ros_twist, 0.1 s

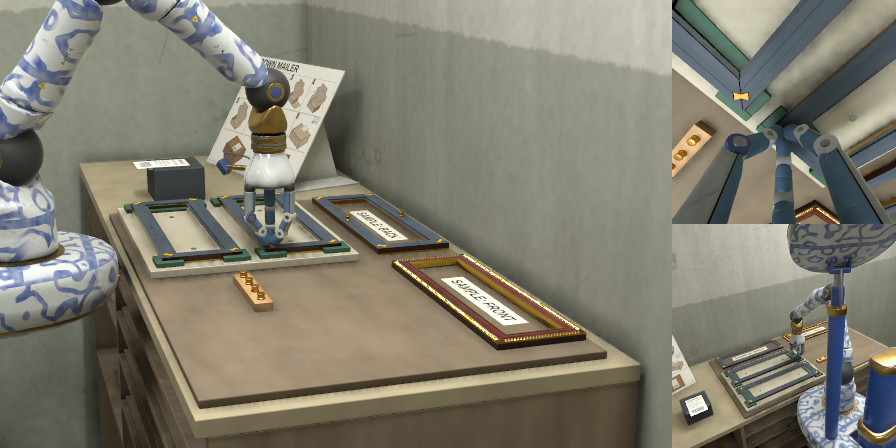R 481 -63 60, 0 0 -100, 96 28 0, 0, tips 0 -9 148, 7 4 148, -6 3 148. Base. Camera 26 -1866 554, 29 92 -25, 95 -30 0

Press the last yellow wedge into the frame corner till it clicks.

twist: {linear: {x: -0.003, y: -0.005, z: -0.058}, angular: {x: 0.00, y: 0.00, z: 0.00}}
gripper: {position: 0.000}
thumb: {thumb_x: 0.000, thumb_y: 0.027, thumb_z: -0.005}
index: {index_x: -0.021, index_y: -0.022, index_z: -0.004}
middle: {middle_x: 0.026, middle_y: -0.025, middle_z: -0.009}
cmd_vel: {linear: {x: 0.000, y: 0.000}, angular: {z: 0.00}}
